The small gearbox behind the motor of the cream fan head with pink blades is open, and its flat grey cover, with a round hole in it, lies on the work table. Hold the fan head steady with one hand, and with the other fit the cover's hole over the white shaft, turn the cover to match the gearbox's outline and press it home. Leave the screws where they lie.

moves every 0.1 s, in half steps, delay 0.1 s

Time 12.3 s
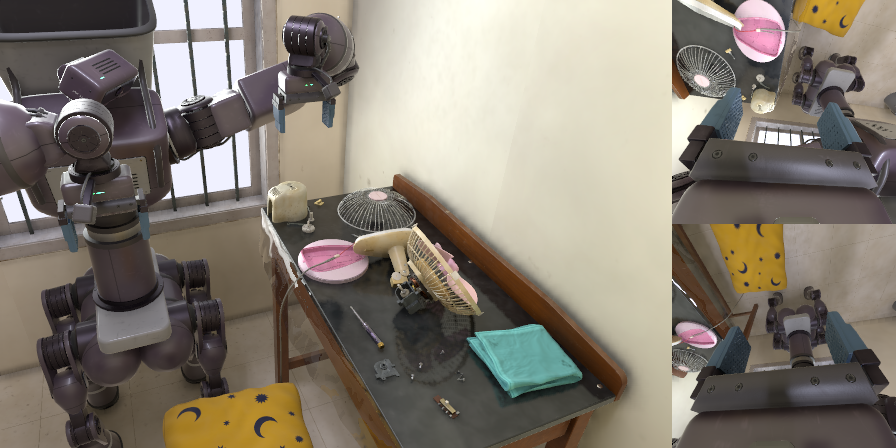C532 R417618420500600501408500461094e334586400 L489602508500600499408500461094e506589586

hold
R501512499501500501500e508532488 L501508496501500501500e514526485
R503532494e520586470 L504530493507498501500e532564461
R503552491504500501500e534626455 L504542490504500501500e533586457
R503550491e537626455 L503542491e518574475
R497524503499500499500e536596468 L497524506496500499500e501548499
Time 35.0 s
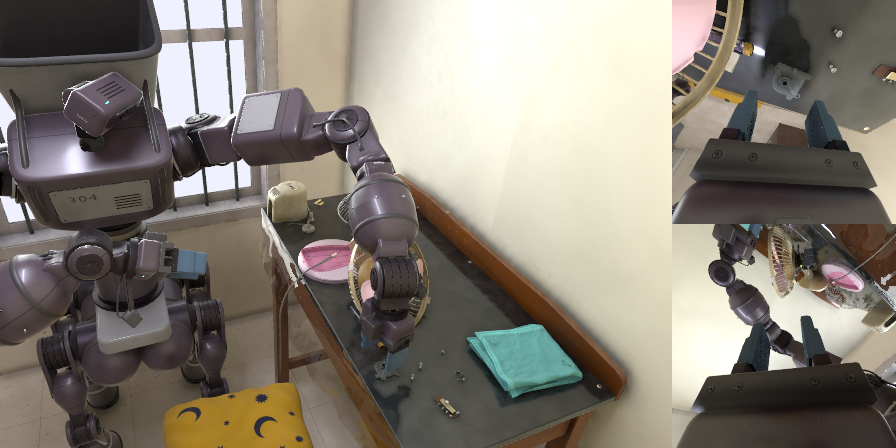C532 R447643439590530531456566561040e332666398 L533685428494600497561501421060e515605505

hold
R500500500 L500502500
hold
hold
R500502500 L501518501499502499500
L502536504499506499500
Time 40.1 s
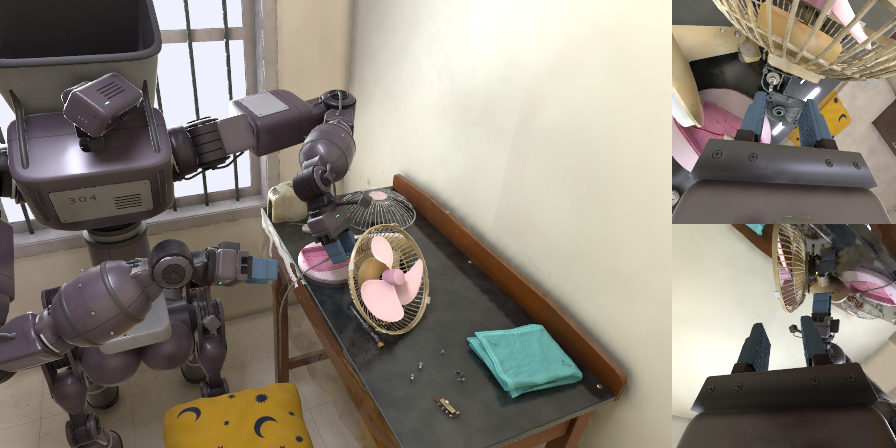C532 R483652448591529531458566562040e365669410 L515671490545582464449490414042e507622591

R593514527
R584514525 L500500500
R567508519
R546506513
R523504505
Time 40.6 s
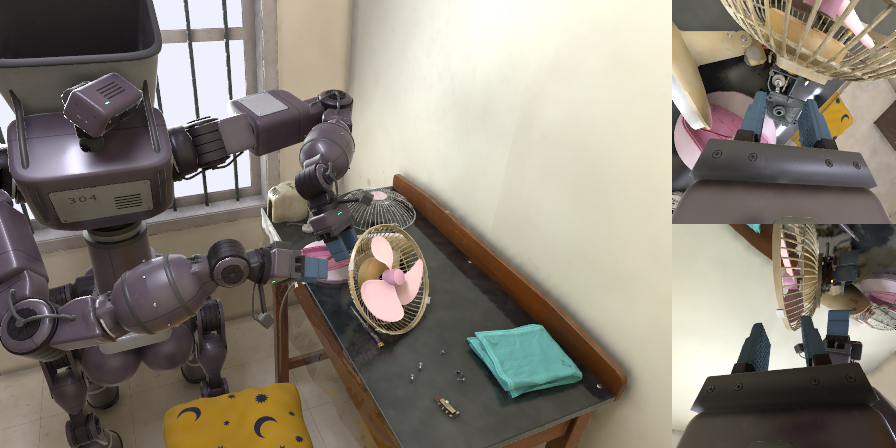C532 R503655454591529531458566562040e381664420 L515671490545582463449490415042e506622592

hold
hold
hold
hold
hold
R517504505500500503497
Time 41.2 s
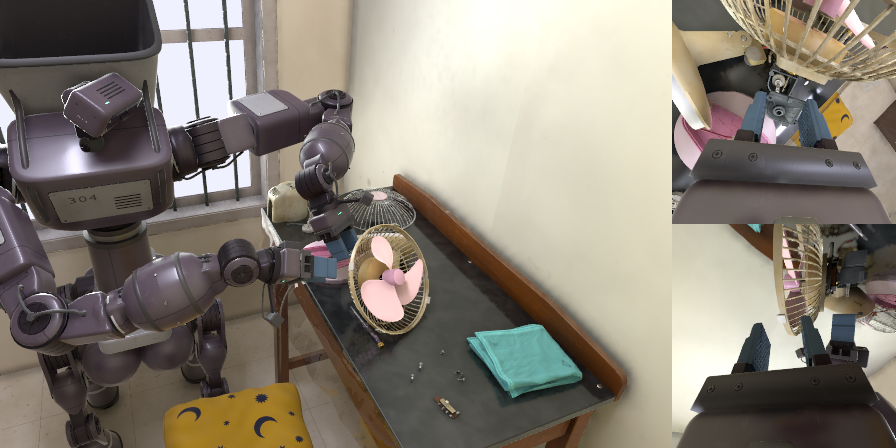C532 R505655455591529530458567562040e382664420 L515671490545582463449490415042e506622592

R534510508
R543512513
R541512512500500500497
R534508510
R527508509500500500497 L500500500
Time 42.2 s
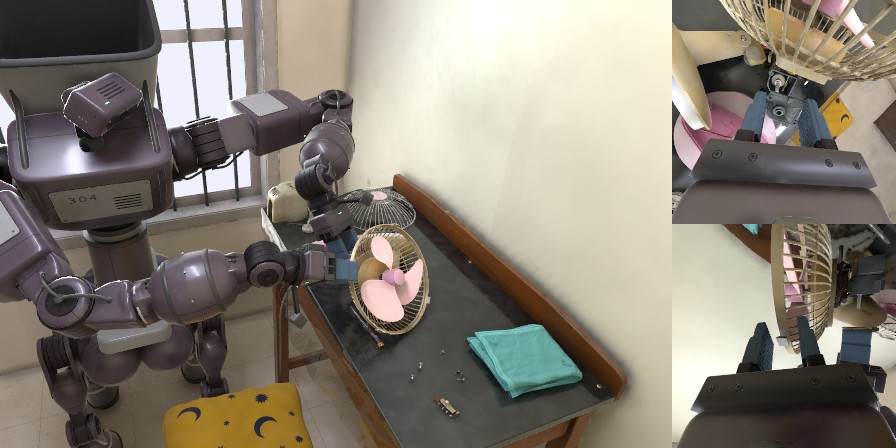C532 R516658458590530531457566562029e390660427 L515671490545582463449490415042e506622592

R500500500500500500497
hold
R500500500500500500497
R500500500
R500500500500500500497
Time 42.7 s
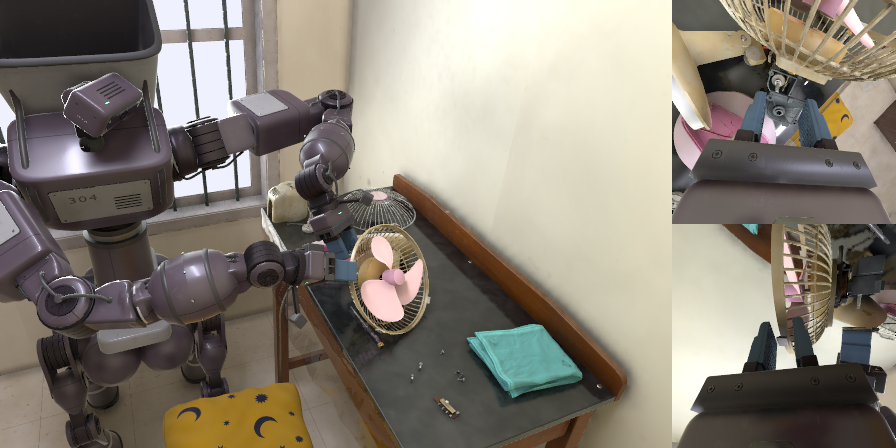C532 R516658458590530531457566562023e391660427 L515671490545582463449490415042e506622592

hold
R500500500500500500497
hold
R500502500500500500497
hold
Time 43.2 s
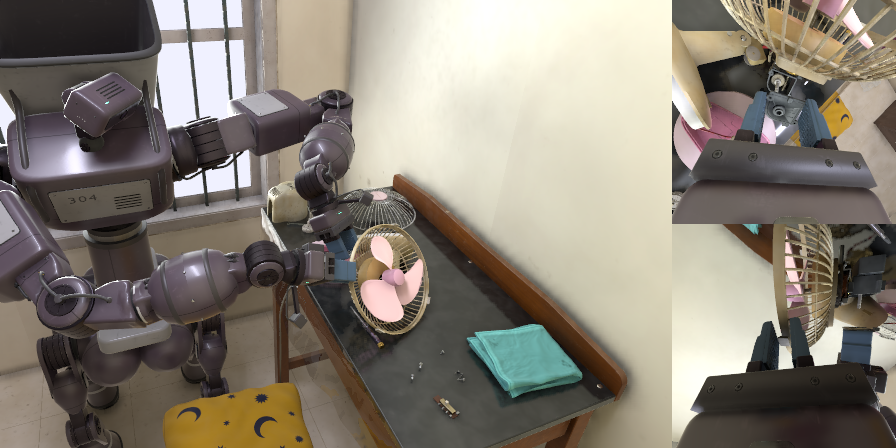C532 R516658458591530530458566562016e390660427 L515671490545582463449490415042e506622592

R501502501499500501497
hold
hold
hold
L508512500499502501500
L516524498499504501500
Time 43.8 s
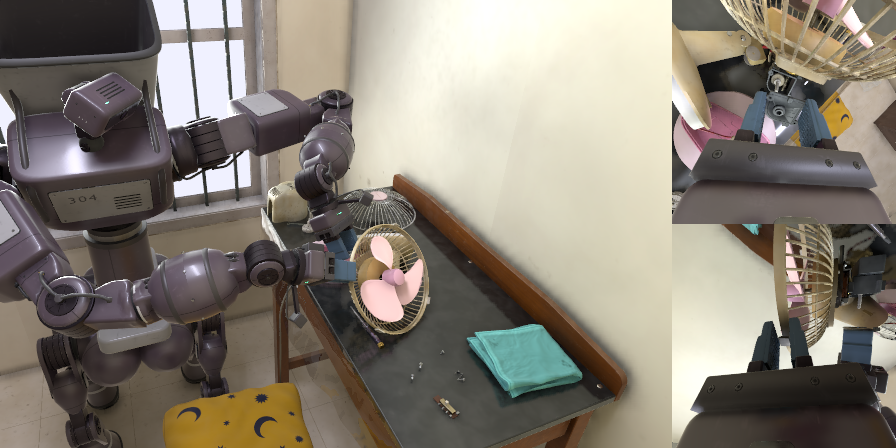C532 R516658458590530530457566562016e391660427 L515672490544582463449489415042e506622592

L518530495
L514524491
L510514493
L506506497
hold
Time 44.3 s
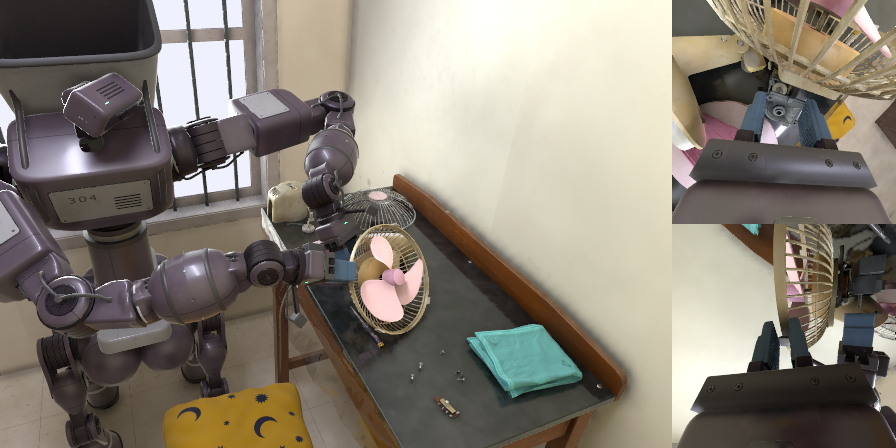C532 R516658458590530530457566562016e391660427 L519677489544582462448489415042e507623590

hold
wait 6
L501504499
L501508499
L503508497
L504504498
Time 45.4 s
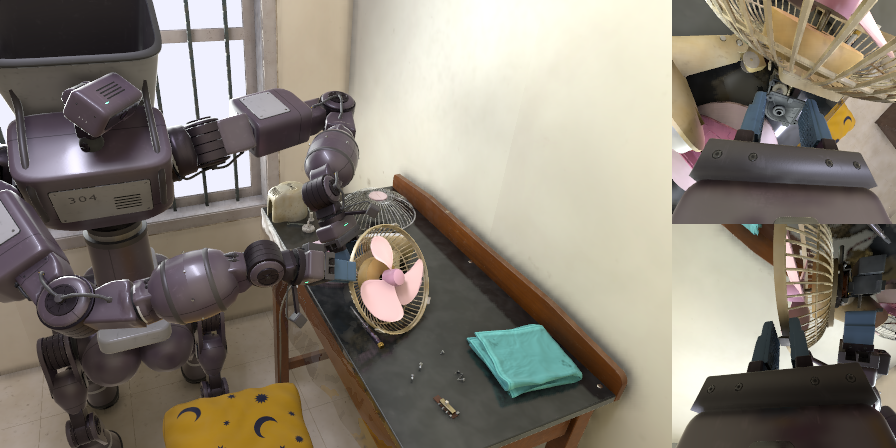C532 R516658458590530530457566562016e391660427 L519678488544582462448489415042e508623590

L504502498
L503502500
L501504499
L503504497
L503504497
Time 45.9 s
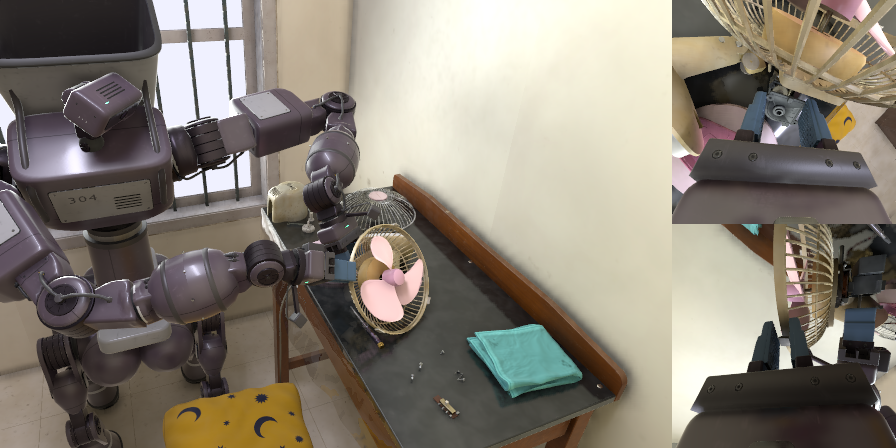C532 R516658458590530530457566562016e391660427 L519679488544582462448489416042e508623589

hold
hold
hold
L506508497e504492493
L508516494
L511522491501500501500
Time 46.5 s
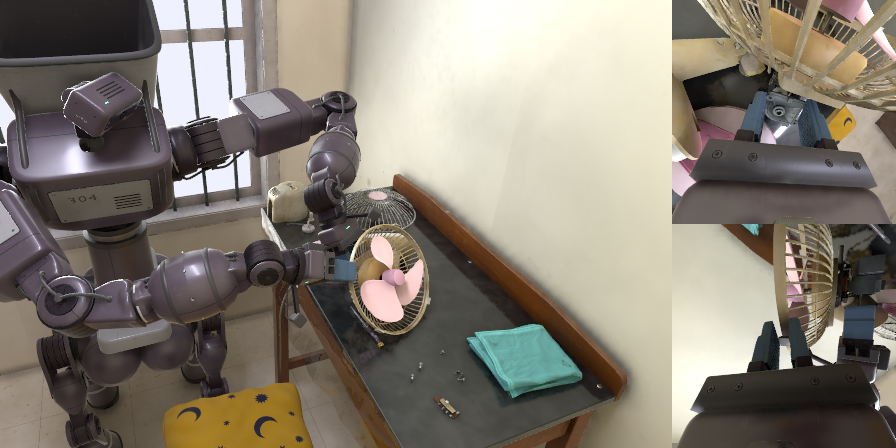C532 R516658458590530530457566562016e391660427 L520679487544581462448489415042e509622588

R501504501 L511526491
L512526490
L508518491
L503508497
L503506497
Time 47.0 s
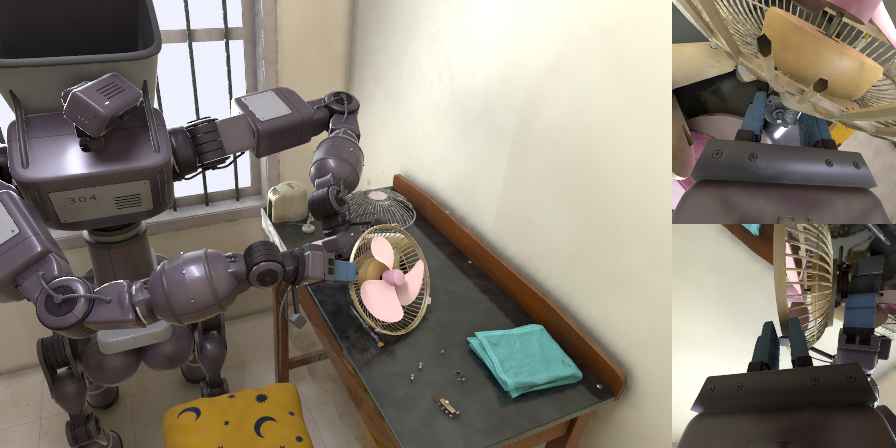C532 R516658457590530530457566562016e390660427 L522683486543582462448489415042e510622586

hold
hold
hold
L503508497500500500510
hold
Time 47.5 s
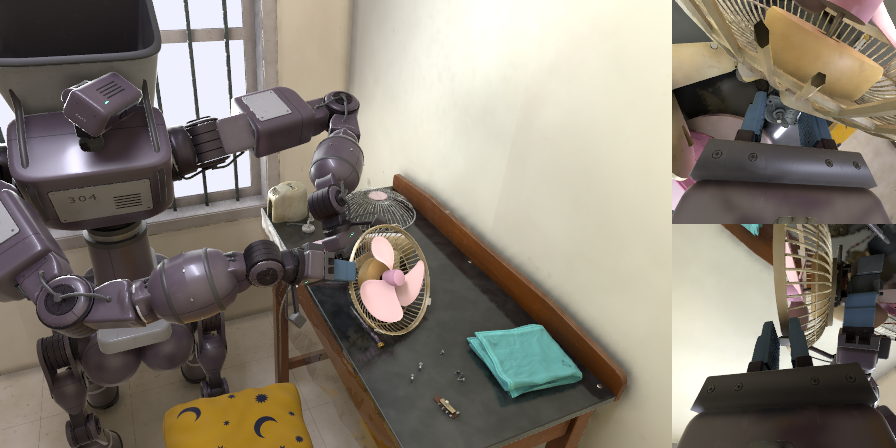C532 R516658457590530530457566562016e390660427 L522683486543582462448489416042e510622586

hold
hold
hold
R502502504499498499500
L499496501
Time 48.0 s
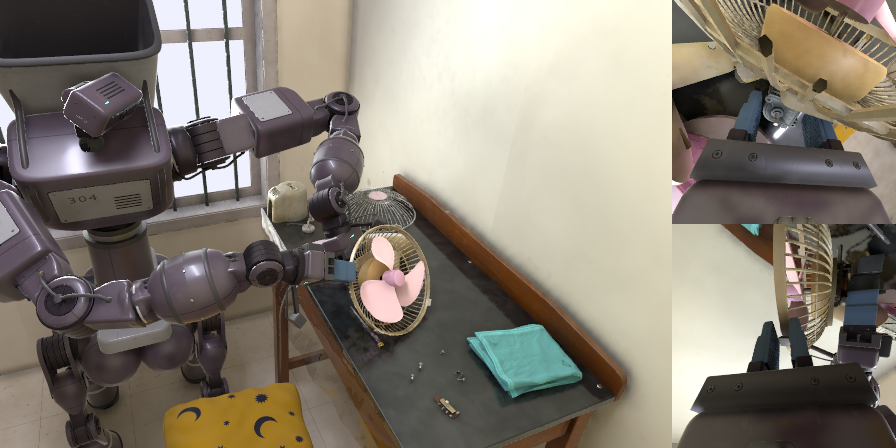C532 R516658457591530530457566562016e390660427 L522683486543582462448488416051e510622586

L494488506
R500502503 L490482510
L492482514
L496490513500500500471
L500496508
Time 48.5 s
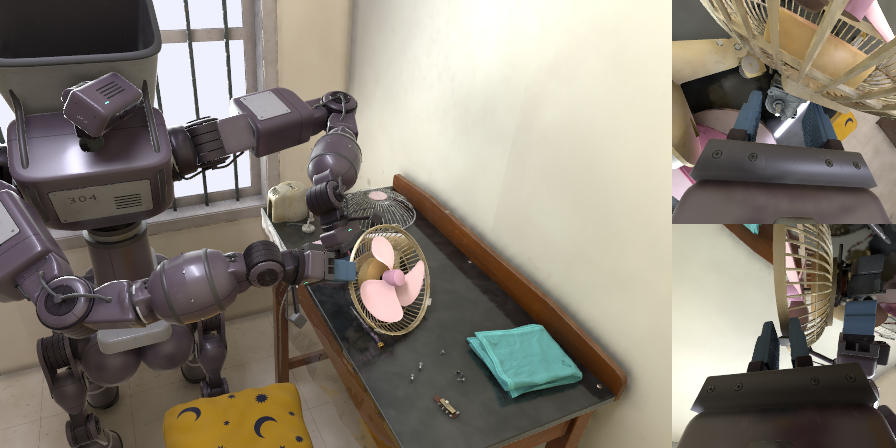C532 R516658457591530530458566562016e390660427 L521680488543582462448489416052e508623589

L500500503
hold
L500502500
hold
hold
hold
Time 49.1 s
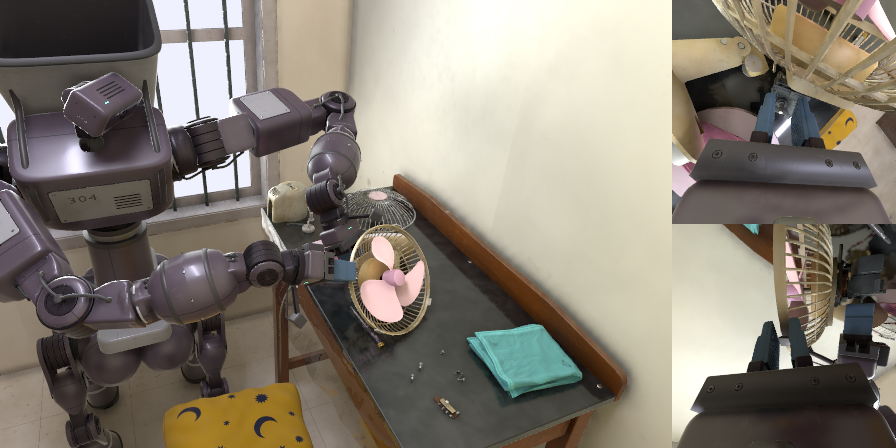C532 R516658457591530530458566562016e390660427 L521680488543582462448489416023e508623590

L499502499499502501529
L497504497497504503500
L497504497496506504500
L497504497496506504500
hold
L501502499
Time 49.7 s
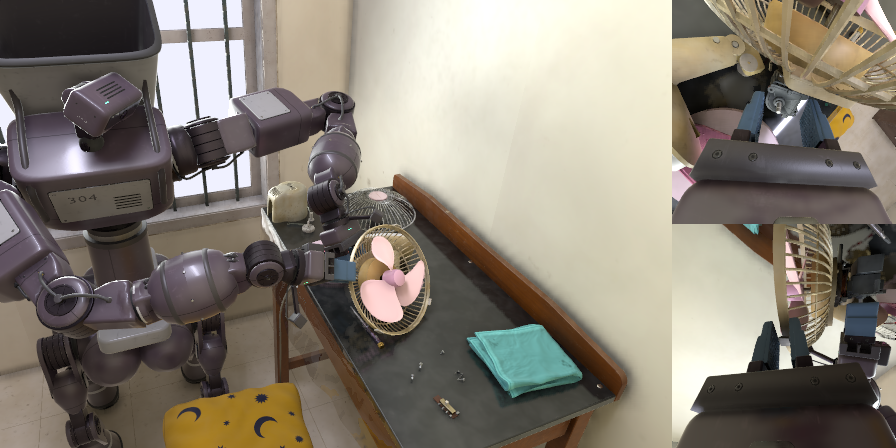C532 R516658457591530530458566562016e390660427 L520681488540582458445485418052e507623591

L504506498
L507510496
L507512496
L506510494
L503508497
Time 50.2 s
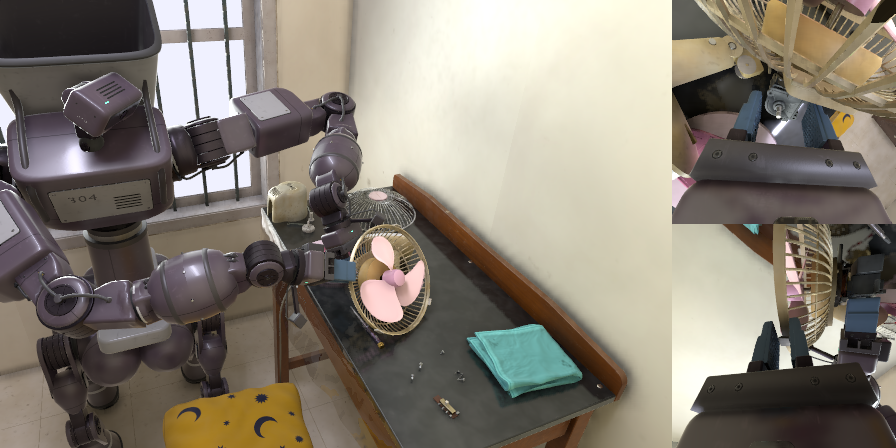C532 R516658457591530530458566562016e390660427 L521682487539582458445485418052e508624590

L503504497
L501502499
hold
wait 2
L501500501500500500460
L501500501500500500460
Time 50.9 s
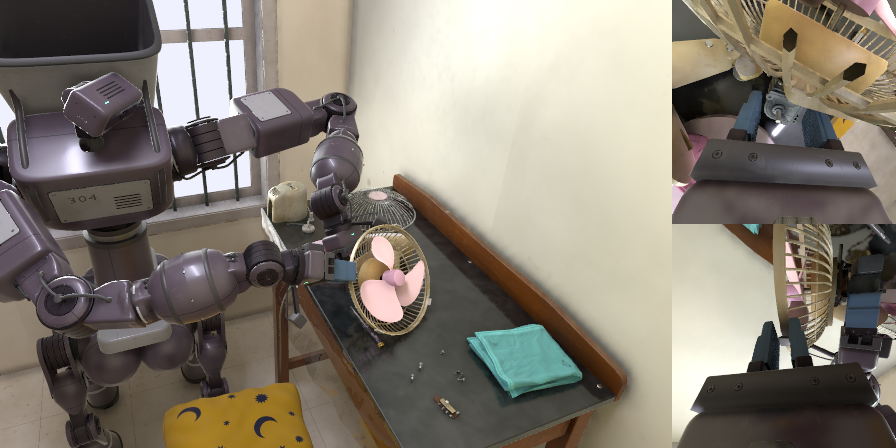C532 R516658457591530530458566562016e390660427 L521683486539582458445485418052e508624589

L500502500500500500460
hold
L500500500500500500460
L500500500500500500490
L500500500500500500490
L500502500500500500490
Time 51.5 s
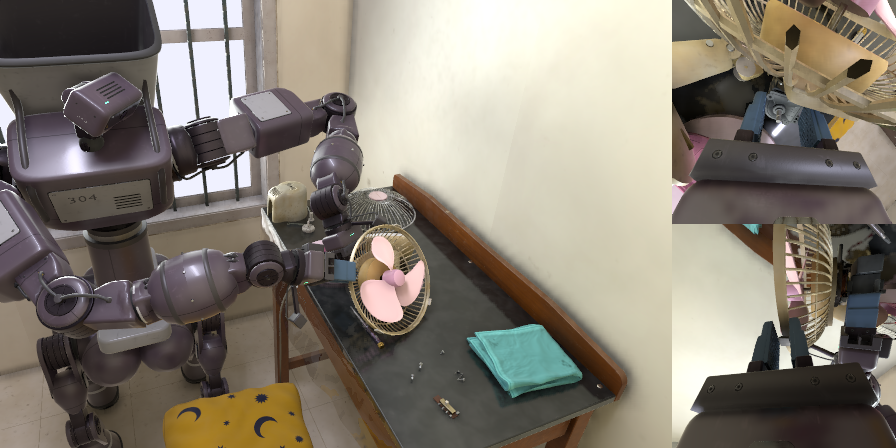C532 R516658457591530530458566562016e390660427 L521683487540582458445485418042e508624589

hold
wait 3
L499498501504498498500
L499494501506498497500
L499492501504496496500
L500492500503496497500
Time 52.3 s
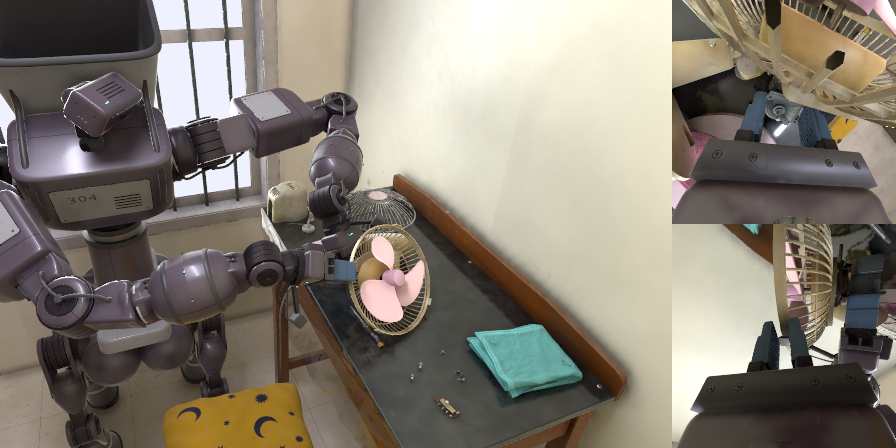C532 R516658457591530530458566562016e390660427 L521682487542582461446488417042e509623588

L501492499501496499500e504490493
hold
L500496500500498500500
hold
hold
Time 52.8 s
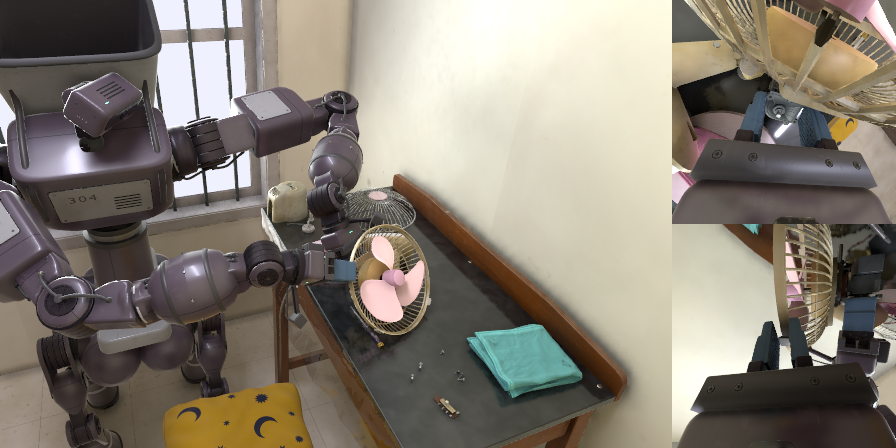C532 R516658458591530530457566562016e390660427 L521681487543582462447489416042e509622587

hold
L499498501
L497494503
L496492504
L496492504
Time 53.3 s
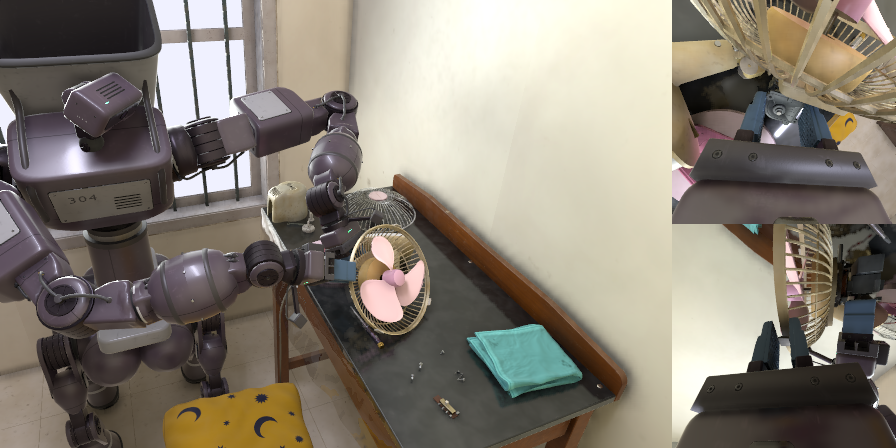C532 R516658458591530530458566562016e390660427 L521680487543582462447489416042e509622588

hold
hold
hold
hold
hold
hold
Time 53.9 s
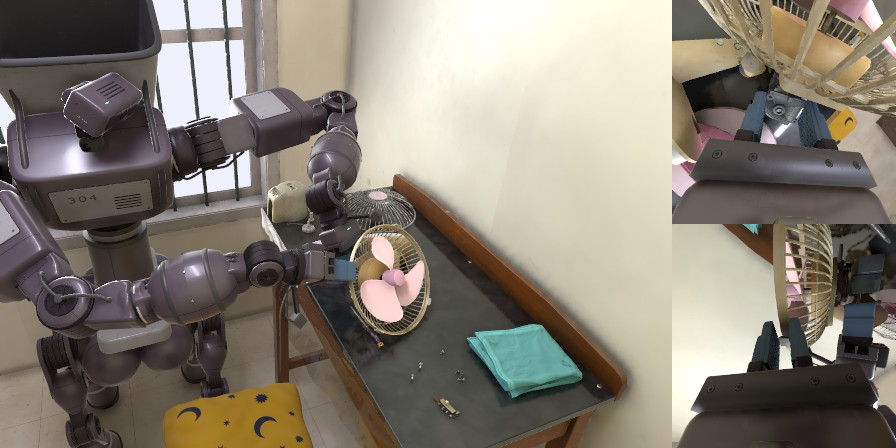C532 R516658458591530530457566562016e390660427 L520679487543582462447489416042e508622588

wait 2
L503504497
L507508496499500499500
L507510496496500496500
L504506498494500492500
L501502499490500488500
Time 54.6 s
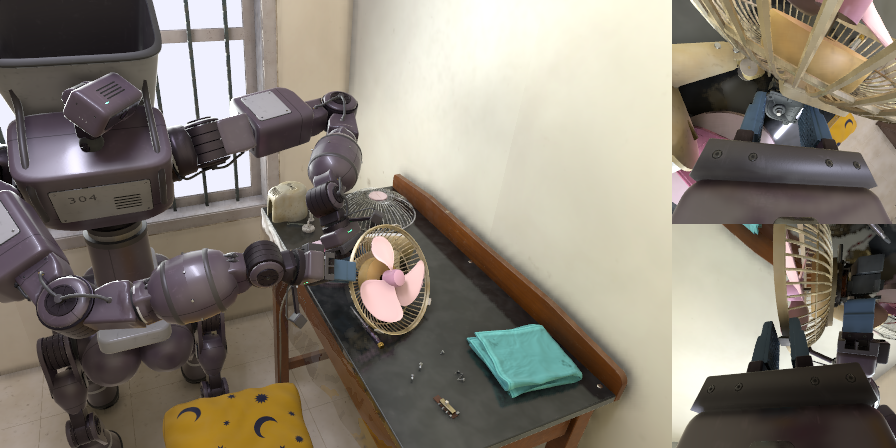C532 R516658458590530530457566562016e390660427 L521681487545580460447488416042e509623588

L500502500487500485500
L500500500485500483500
L500500500487500485500
L500498500490500488500
hold
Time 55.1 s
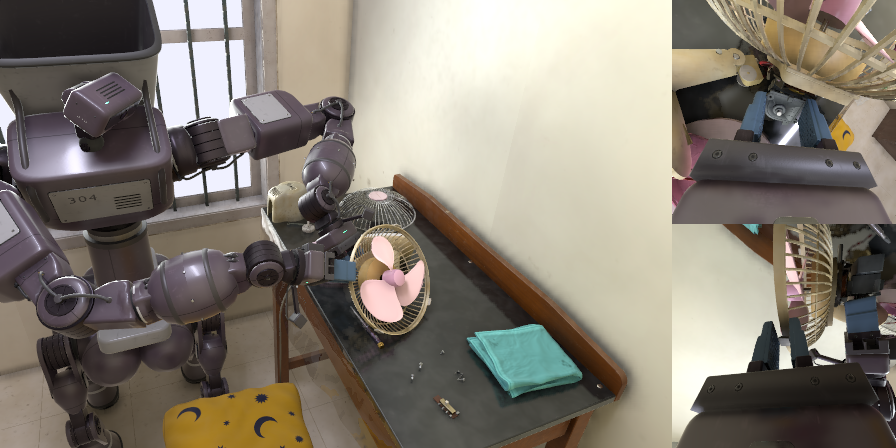C532 R516658458591530530457566562016e390660427 L521681487555569452446486417042e506628592

L500498503497500497500
L499496501
hold
L500498500
hold
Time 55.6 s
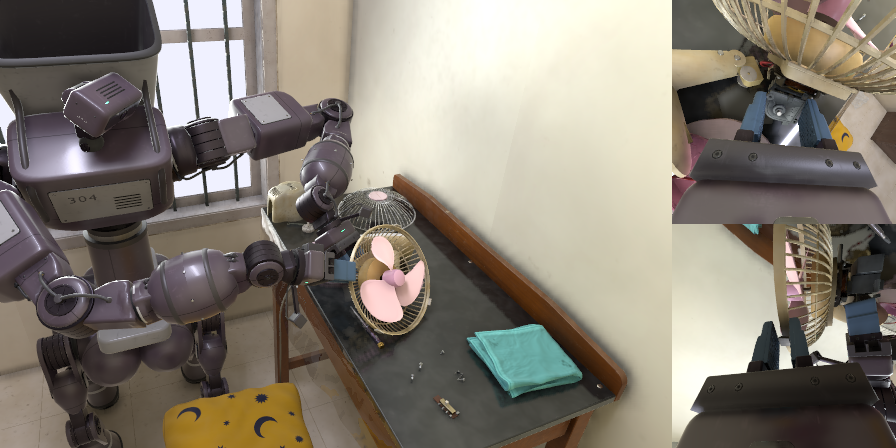C532 R516658457591530530457566562016e390660427 L521680487556568452446486417042e506629593

hold
hold
L500500500503500503500
L501500499507500507500
L501502499510500512500e511474486
L500502500513500515500
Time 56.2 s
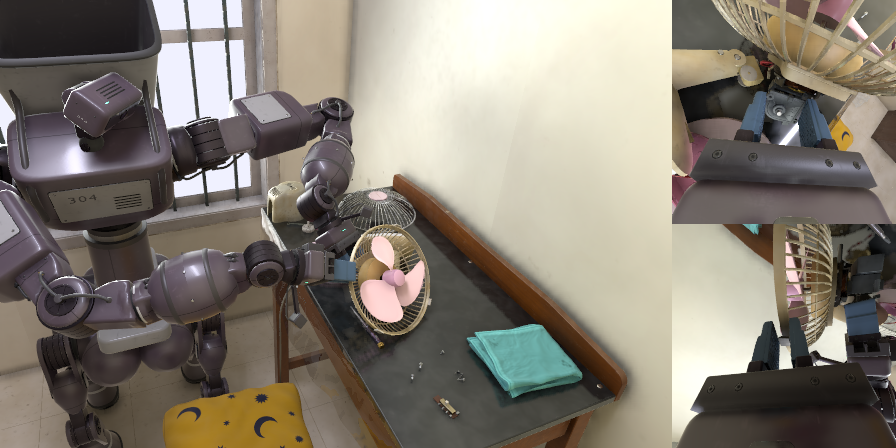C532 R516658458591530530458566562016e390660427 L521680487554571454446487417042e507626591

L499502501513498515500
L499500499513498515500
L501502499510500512500
L501502501506500508500
L501502501503500503500
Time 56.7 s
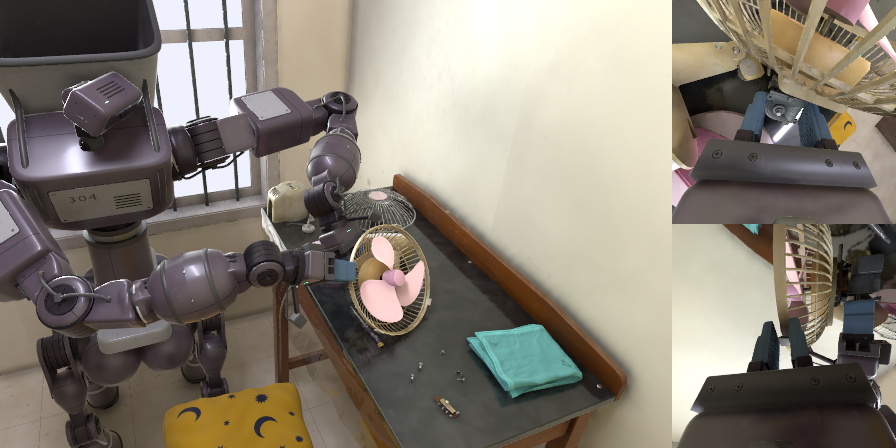C532 R516658457591530530457566562016e390660427 L521680487544581462448489416042e509622588

L500500500501500501500
hold
hold
hold
L501502499
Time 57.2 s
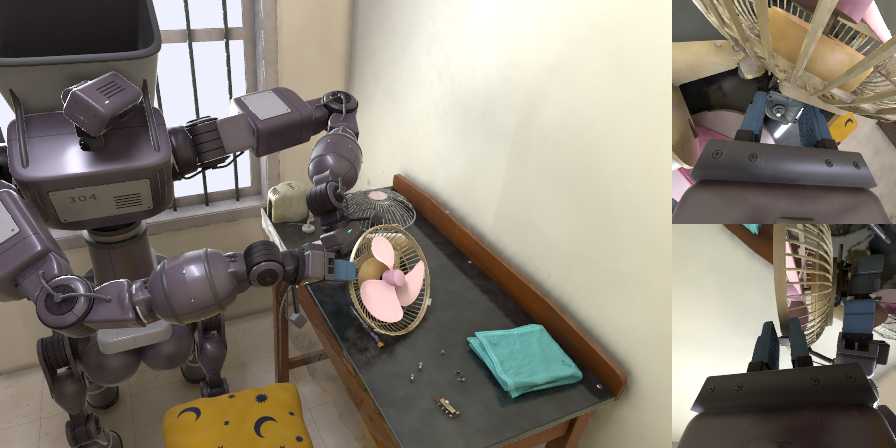C532 R516658458591530530458566562016e390660427 L521680487543582462448489416042e509622588

L504504498
L506506497
L503506497
L501506499
L501504499
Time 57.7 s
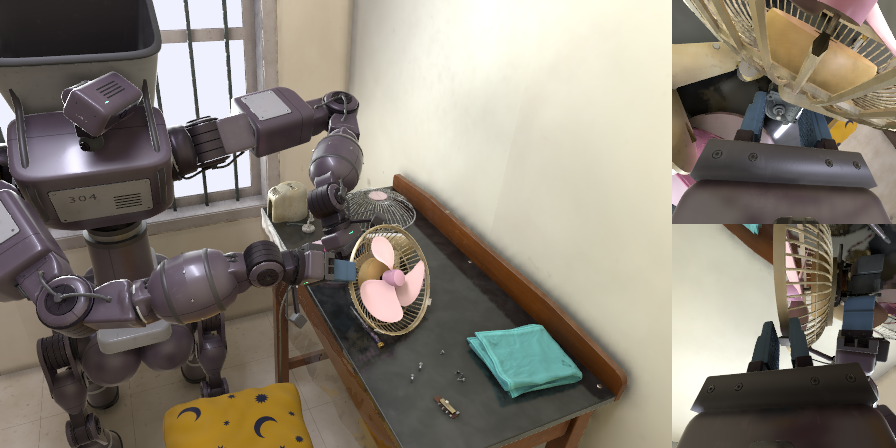C532 R516658458591530530458566562016e390660427 L522682486543582462448489415042e510622587

L503504500
L501502499
L501502499
hold
hold
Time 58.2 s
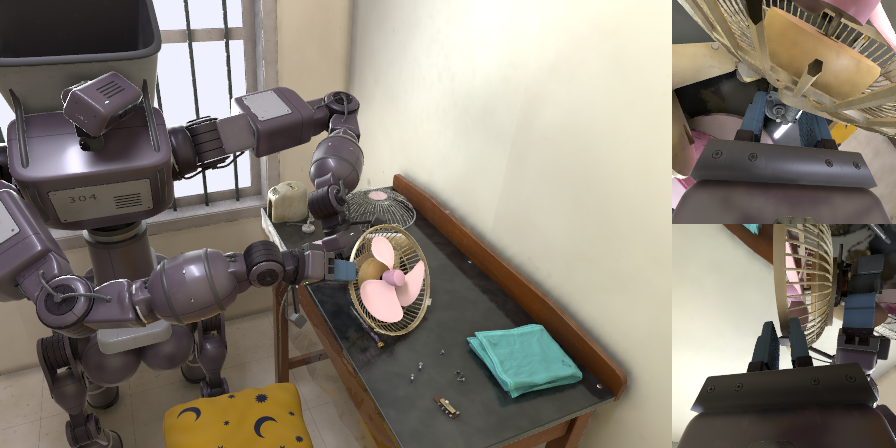C532 R516658458591530530458566562016e390660427 L522682486543582462448489415042e510622586

hold
L500500500500500500510
hold
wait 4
L497494503
L492482509
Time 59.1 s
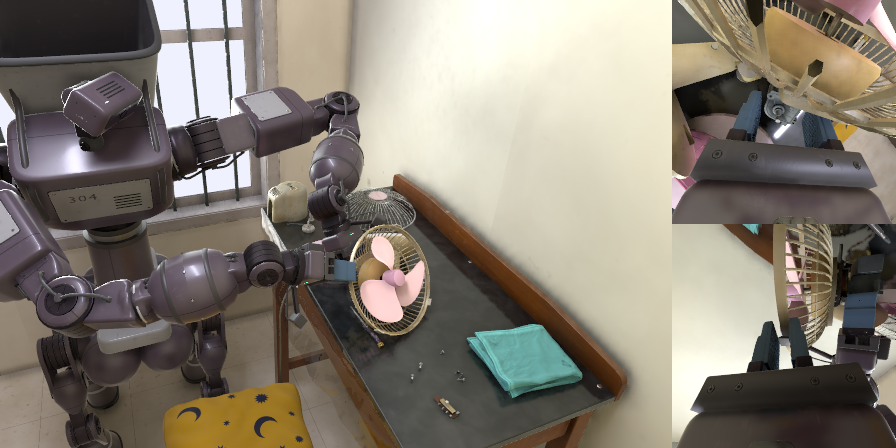C532 R516658458591530530458566562016e390660427 L522682486543582462448489415052e510622586

L489474514
L489474517e485496522
L492482514
hold
L500498503
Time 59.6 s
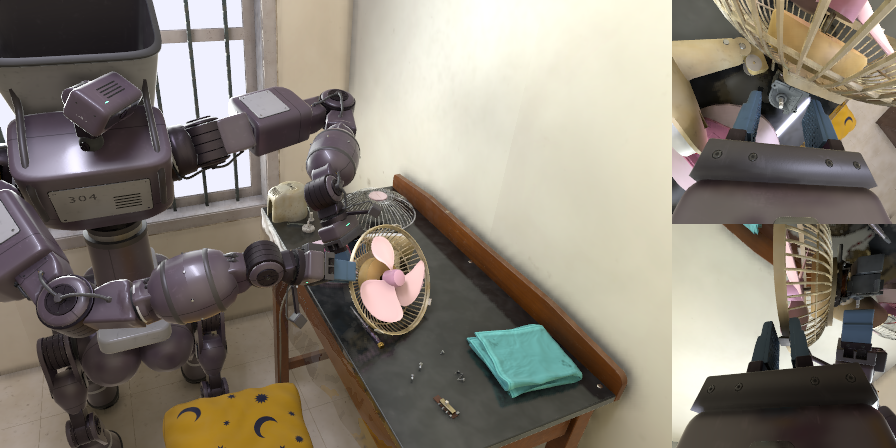C532 R516658458591530530458566562016e390660427 L520677489544582462448489416052e507622591

hold
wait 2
L501500499500500500460
L503500500500500500460
L504502501500500500460
L504502501500500500460
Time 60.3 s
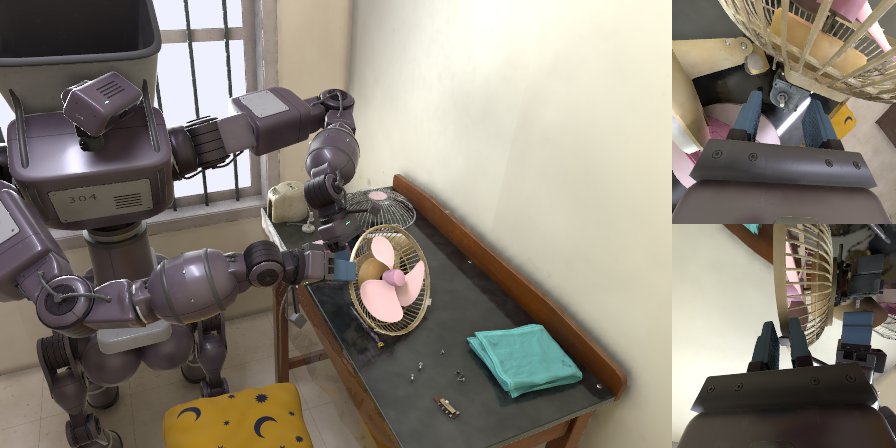C532 R516658458591530530458566562016e390660427 L520677489544582462448489416039e507622591

L503502500500500500469
L501500499
L501502499
L503504497
L503506497
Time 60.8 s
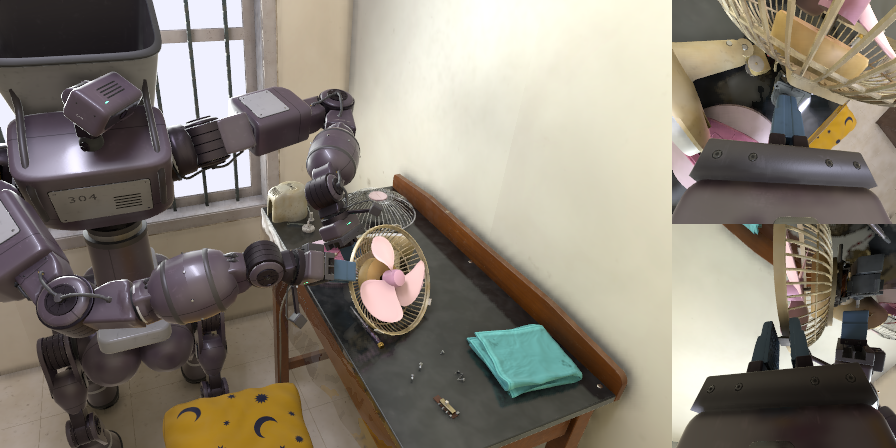C532 R516658458591530530458566562016e390660427 L520677489544582462448489415000e507622591

L503506497
L504504498
L504504498
L503506497
L503506497
